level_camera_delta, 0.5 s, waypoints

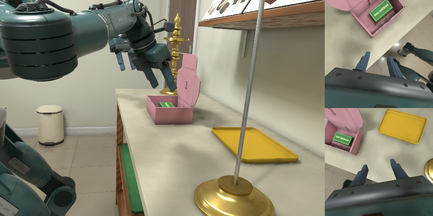R 9 118 705, 42 84 35, 68 -4 -74, 64. L -142 116 1100, 29 92 -24, -66 2 -75, 49. Base. Camera 1096, 1 25 97, 100 -6 0

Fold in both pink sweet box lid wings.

R500500500 L500500500500500500500 B506517432
